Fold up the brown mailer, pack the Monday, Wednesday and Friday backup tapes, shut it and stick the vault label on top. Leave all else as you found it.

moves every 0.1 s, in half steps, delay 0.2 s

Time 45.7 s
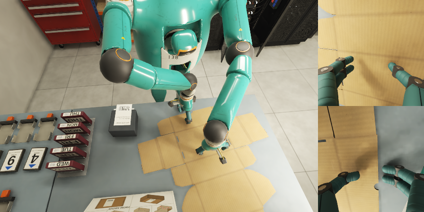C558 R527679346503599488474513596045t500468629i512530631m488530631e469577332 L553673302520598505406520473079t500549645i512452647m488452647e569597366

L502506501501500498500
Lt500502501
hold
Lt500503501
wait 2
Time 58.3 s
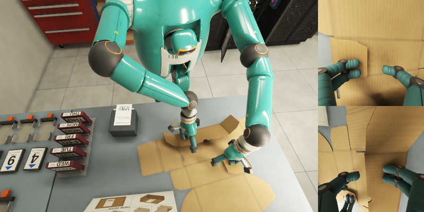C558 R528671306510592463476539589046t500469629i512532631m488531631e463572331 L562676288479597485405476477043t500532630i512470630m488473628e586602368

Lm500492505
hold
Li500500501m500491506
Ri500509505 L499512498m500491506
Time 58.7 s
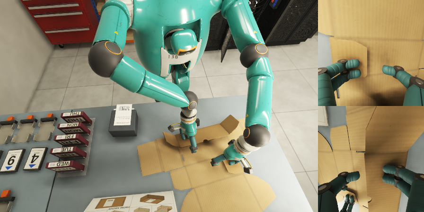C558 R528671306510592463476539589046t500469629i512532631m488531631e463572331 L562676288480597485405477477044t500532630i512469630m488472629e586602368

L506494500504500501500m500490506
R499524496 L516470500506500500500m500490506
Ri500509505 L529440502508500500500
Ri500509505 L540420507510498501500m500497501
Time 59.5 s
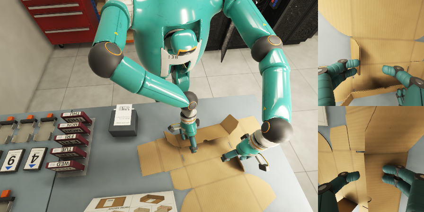C558 R528671306510592463476539589045t500469629i512531631m488530631e463572331 L571660291481598492405480475048t500531630i512469631m488463635e595594368

L600520564504500495500
R499522496 L584536570503500497500
L571548572503500497500
Rm500504503 L565552572
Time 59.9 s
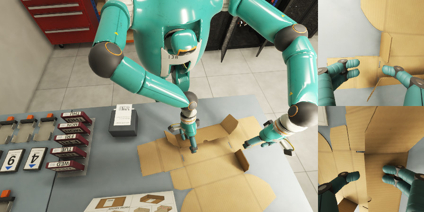C558 R528671306510592462476539589045t500469629i512531631m488531631e463572331 L594658304485599495405484475045t500531630i512469631m488469631e617591379

L563556572502500499500
L561554571502502499500
Ri500507505 L550550558
L534542541501500498500
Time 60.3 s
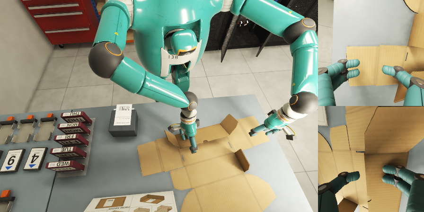C558 R528672306510592462476539589045t500469629i512531631m488531631e463572331 L608668320487599496404487474045t500531630i512469631m488469631e633594393

L517536519
L507528504
L501526498502500501500
L499524498
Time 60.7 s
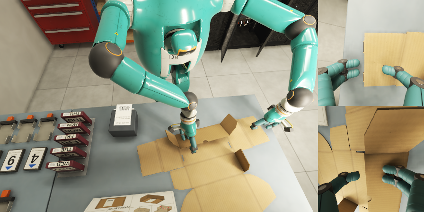C558 R528672306510592462476539589045t500469629i512531631m488531631e463572331 L616677330489599496404488475045t500531630i512469631m488469631e639596401

Ri500506504
Rm500504502 Lm500500501
Li500499501
Lm500499502
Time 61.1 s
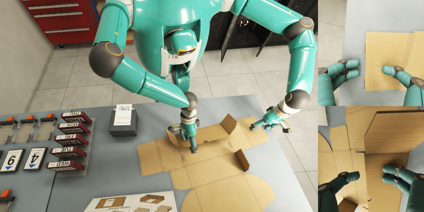C558 R528672306510592462476539589045t500469629i512531631m488531631e463572331 L617679330489599496404488475044t500531630i512470630m488470629e638598401

L496514499
Li500498502m500499503
hold
Rm500505502 Li500498503
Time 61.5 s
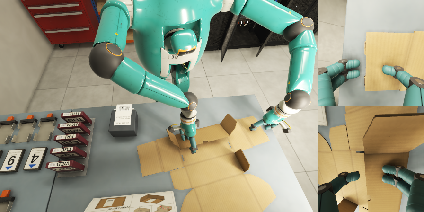C558 R528672306510592462476539589045t500469629i512531631m488530631e463573331 L617679330490599496404489475044t500532630i512470629m488470629e638598401

Lm500498504
Ri500506504
Li500497503
hold
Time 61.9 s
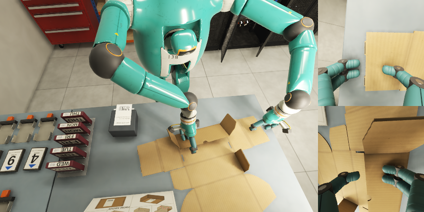C558 R528672306510592462476539589045t500469629i512531631m488530631e463573331 L616679330490599496404489475044t500532630i512470630m488470629e638598401

hold
Lm500498504
hold
hold
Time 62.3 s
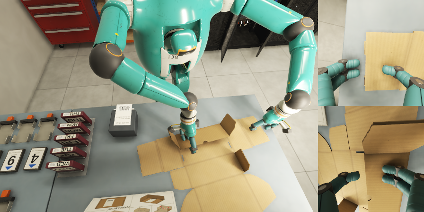C558 R528672306510592462476539589045t500469629i512531631m488530631e463573331 L616679330490599496404489475045t500532630i512470630m488470630e638598401

hold
Ri500506503
hold
Li500497503
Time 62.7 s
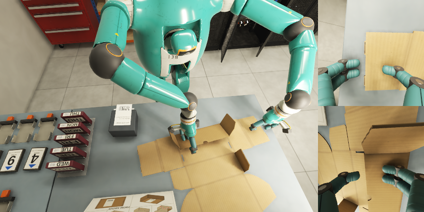C558 R528672306510592462476539589045t500469629i512531631m488531631e463573331 L616679330490599496404489475045t500532630i512470630m488470630e638598400

hold
Rm500505501 Lm500497504
L496518499
L483516493i500496502
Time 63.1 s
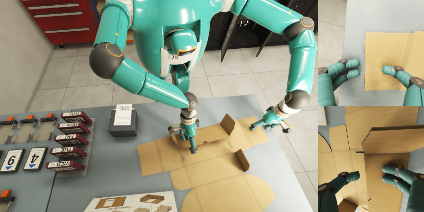C558 R528672306510592462476539589045t500469629i512531631m488531631e463573331 L616679330490599496404489475045t500532630i512470631m488470630e638598401

L468512487
Rm500503502 L462512487
L467514491m500500502
L476508495i500501501
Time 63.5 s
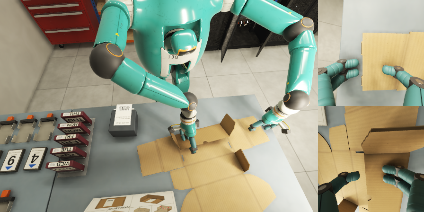C558 R528673306510592462476539589046t500469629i512531631m488532630e463573331 L614679329490599496404489474047t500532630i512467632m488467631e637598399

Rm500502502 L480500496i500504500m500504501
L484488498i500506499m500507500
L483474495i500508498m500509499
Rm500501502 L479462494i500510497m500511498
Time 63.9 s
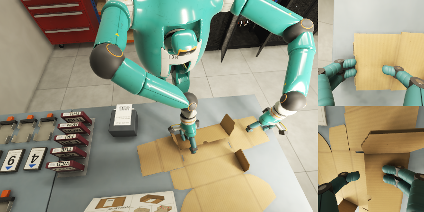C558 R528673306510592462476539589046t500469629i512531631m488532630e463573331 L611678328490599497404490474052t500531630i512462633m488462633e636598398

Ri500505503 L473458492499502504500i500511497m500512498
L465456490498502506500i500512496m500513497
Rm500501502 L458456488499500510500i500513496m500514496
L456464487499500510500i500513496m500514496
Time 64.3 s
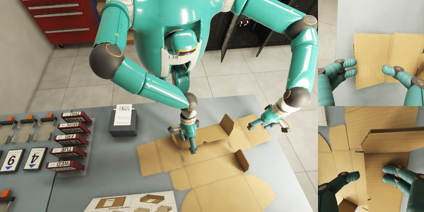C558 R528673305510592462476539589046t500469629i512531631m488532631e463573331 L609671328489599496404489475051t500531630i512463633m488463633e637594398

L455476489500502508500i500513496m500514496
L463492492i500511497m500512497
L478506496500502506500m500509499
Li500503501
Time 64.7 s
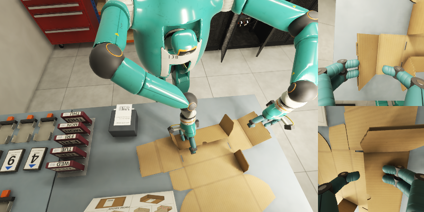C558 R528673306510592462476540589045t500469629i512531631m488531631e463573331 L604661326486599495404485475044t500532629i512471629m488470629e637590397

Ri500505503 L492514498i500500503m500502503
L492514498499500502500i500497504m500499504
Li500495505m500497505
Rm500502501 Li500493505m500496505
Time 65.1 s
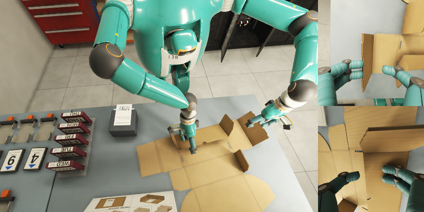C558 R527673306510592462476539589045t500469629i512531631m488530631e463573331 L602660325484599495405483475037t500531630i512478626m488477626e636590397

Li500493505m500495505
Li500493504m500496504
Lm500498504
Li500497503m500500503
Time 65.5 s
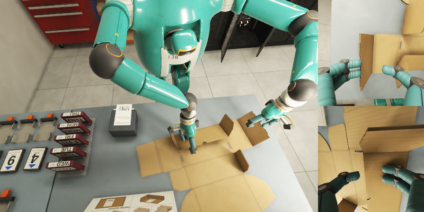C558 R527673306510592462476539589045t500469629i512530631m488530631e463573331 L602660326485599495405484475042t500531630i512472629m488472629e637590397

Rm500503502 Li500499502m500502502
Li500501501m500504501
Li500503500m500506500
Li500504500m500507499
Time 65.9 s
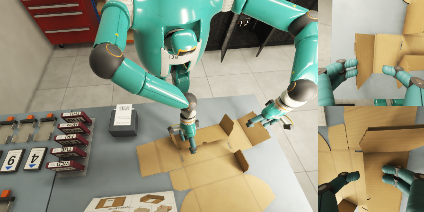C558 R527673306510592462476539589045t500469629i512530631m488530630e463573331 L603660326485599495404484475049t500532630i512465632m488465633e637590397

R501506498t500506500i500497501m500496501 L494510498i500505499m500508499
R495488496502500499500i500495500m500495500 L512504503i500505499m500509499
R491470495505502497500i500495500m500495500 L529496508501498504500i500505500
R487456501509502498500t500503500i500495500m500495500 L537482510501492502500i500502500m500505499
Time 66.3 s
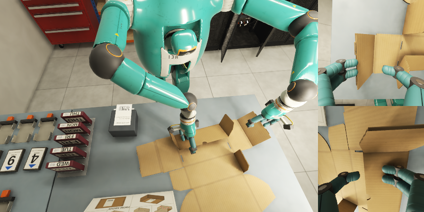C558 R527673306510592462476539589043t500470629i512530631m488530631e463573331 L603660326485599495404484475048t500531630i512466632m488466632e637590397

R485458515513500499500t500502500i500495500m500495500 L520472512502484499500i500500499m500499499
R486472534519498499500t500502500i500495500m500495500 L473464509505468497500m500497499
R485488546523498498500t500502500i500495500m500499500 L436464507509450496500
R486500548523498498500t500503500i500495500m500501500e479492502 L428478511509440496500m500498500
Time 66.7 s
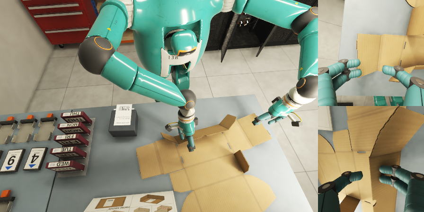C558 R525665306511594468477534591032t500475629i512524631m488524631e458567332 L608656328484599495406484470043t500532630i512470631m488473631e639588401

R487508546519498497500t500503500i500495500m500502500e485498502 L441492519507434496500
R490510543515498498500t500504500i500495500 L452502524507432496500
R492510535513500499500t500504500i500495500 L456504523507432498500
R495508519509500498500t500504500i500495500 L454508522505432497500
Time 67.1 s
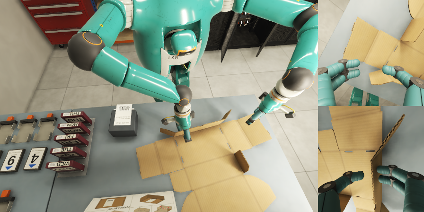C558 R522663316513598483476520595026t500478630i512518631m488523631e453565332 L595651330490599495427489433044t500532630i512470630m488470630e638584398

Rt500503500i500495500 L456506523505432495500
Rt500503500i500495500 L456506523507432496500e485496481
Rt500503500i500495500 L456506523507432498500e483498479
Rt500503500i500495500 L456506523505432497500e483502479
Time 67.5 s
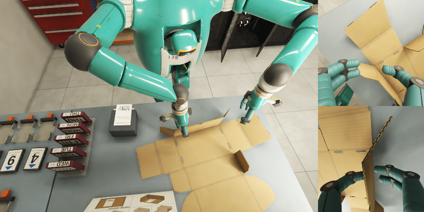C558 R521664321514598488475515596019t500482630i512513631m488524631e451566333 L586651335495600495468494406044t500532630i512470630m488470631e636584395

Rt500503500i500495500 L459508522507436498500e481506478
Rt500504500i500495500 L468504518505450497500
Ri500497500 L478502512502464499500
Rt500504500 L490502506502482499500
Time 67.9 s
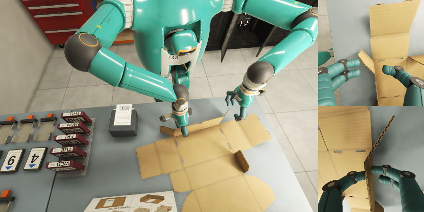C558 R521664321514598489475514596013t500485630i512507631m488524631e451566332 L577652340499600499516499401044t500532630i512470630m488470631e632584390

Rt500501498i500498498m500498499 L498502501
Rt500503496i500495497m500495498
Rt500506494i500492495m500492497
L500502500
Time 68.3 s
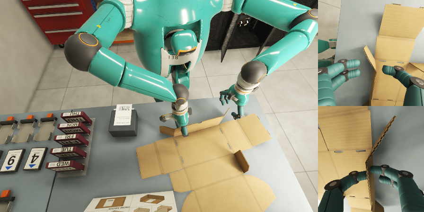C558 R521664321514598489476515596009t500488630i512505631m488523631e451566332 L574652342501600500532500405044t500532630i512470630m488470631e630584389

Rt500507496i500492496m500495499
hold
Rt500507497i500492496
R501502502i500491496m500498500
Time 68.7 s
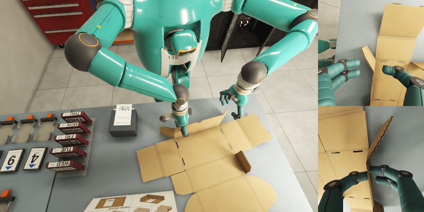C558 R521664321514598489476514596004t500489628i512504630m488516628e451566332 L574653342501600500532500405044t500532630i512470630m488470631e630584389

Rt500507497i500490495
hold
R499504502
hold
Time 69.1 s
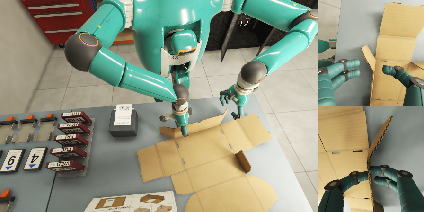C558 R521664321514598489476514596002t500490629i512504631m488514628e451566332 L574653342501600500532500405044t500532630i512470630m488470631e630584389

hold
R501506488500496500500 L496500499500484500500
R504510478500492500500t500507496i500489494m500499500 L492504498500470500500
R502514480 L492522498500464500500
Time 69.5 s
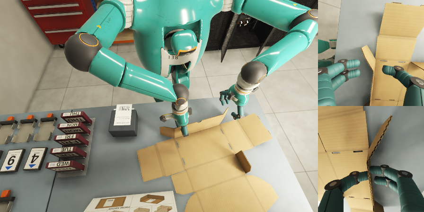C558 R521664321514598489475514596002t500490629i512505631m488513628e451566332 L574653342501600500533500406044t500532630i512470630m488470631e630585389

R499518489 L494544498500464500500
L496566499500476500500
L499580498
L503584497500506500500
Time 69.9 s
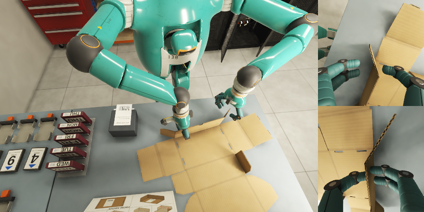C558 R522665319514598489473515595003t500489628i512505630m488512628e451567332 L572659342501600501556500417044t500532630i512470630m488470631e629588388

L504574493499518502500
L510546486500542500500
L514518479498564499500
L516504473498578499500
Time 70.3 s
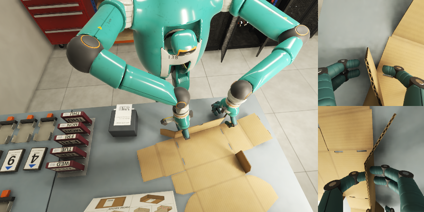C558 R522665319514598489473514595003t500489628i512505629m488512628e451567332 L573676341500600501549501413044t500531630i512470630m488470631e627597387

L518500474500584500500
L511498474500584500500
L506500473501584498500
L498500470501584498500
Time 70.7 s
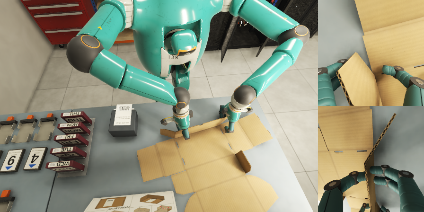C558 R522665319514598489473515595003t500489628i512505629m488512628e451567332 L576677336500600500493500400045t500531630i512469630m488470631e626597386

L493498465500584500500
L483498456500584500500
L470500450501582498500
L452500455501574498500i500501500
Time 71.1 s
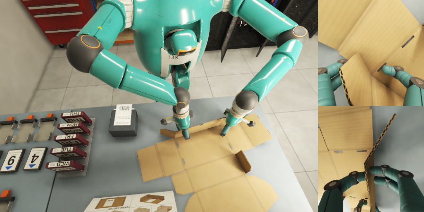C558 R522665319514598489473515595003t500489628i512505629m488512628e451567332 L575677329500600500436500423045t500531630i512469630m488470631e623596383

L439500464500564500500
L433500481500546500500
L433500496500526500500
L442500508
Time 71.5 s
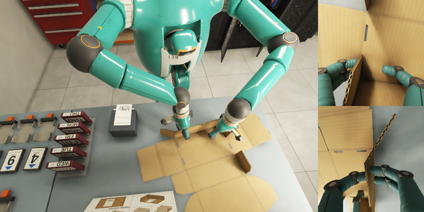C558 R522665319514598489473515595003t500489628i512505629m488512628e451567332 L565677321500600500407500464046t500532630i512469631m488467631e612597376

L456502515500502500500m500503499
L476502512m500503499
hold
hold
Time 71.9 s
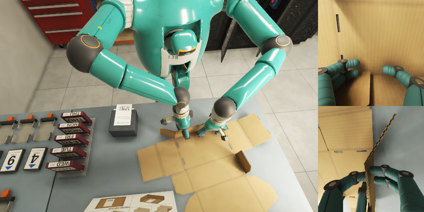C558 R522665319514598489473514595003t500489628i512506630m488512628e451567332 L554677323500600500404500471045t500532630i512470631m488469631e605597373

hold
R496506501 L502496484490500506500
R493498509 L504492470480500511500
R493498519499500502500 L500492465468502510500m500500501
R492498527500502500500 L491496464460504508500
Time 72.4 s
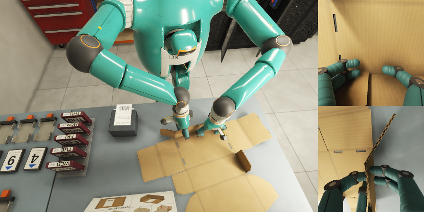C558 R522665319514598489473514595003t500489628i512505630m488512628e451567332 L553676322499600497404498472044t500532630i512470631m488471630e606597373

R491498531500502500500t500507497i500487492 L489498474465504507500m500499501e520498512
R492500529500502500500 L490502485474504503500
R497500518 L494502490485502500500m500499500
hold
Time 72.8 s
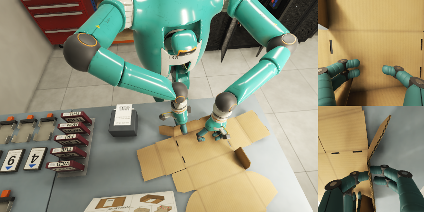C558 R520664324514598489474514595001t500490629i512505631m488512628e450566332 L552675314492596473404485476044t500532630i512470631m488470631e611597376

L500502500
hold
hold
hold
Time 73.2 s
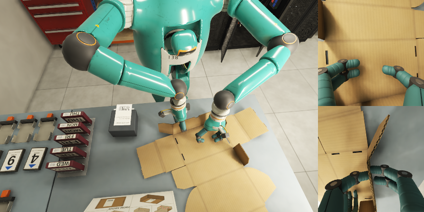C558 R519664327514598489474514596001t500490629i512505632m488512628e449565333 L551675313492594467404484477045t500532630i512470631m488469631e612597376

hold
hold
hold
Rt500507497i500486491 L500504500
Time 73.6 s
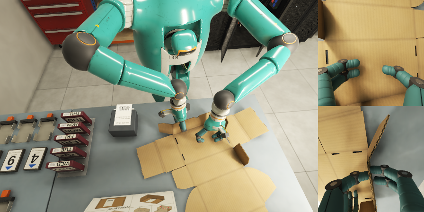C558 R519664327514598489474514596001t500490629i512505632m488512628e449565333 L551675313492594467404484477045t500532630i512470631m488469631e612597376

hold
hold
L499500502
Rt500503498i500492495 L501504498500496500500
R500500500t500500499i500499500 L505514491500490500500
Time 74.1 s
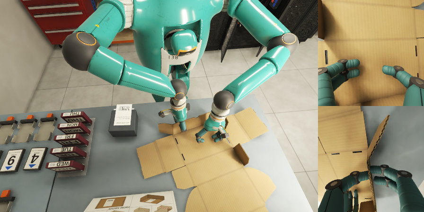C558 R519664327514598489474514596001t500490629i512505632m488512628e449565333 L551675313492594467404484477045t500532630i512470631m488469631e612597376

R500498500t500498500i500501500m500502500 L505524491500488500500
Rt500497500i500503500m500503500 L504530495
R497488495500494500500t500497499i500504499m500505500 L501532498
R491472487499484502500t500493499i500512499m500509501
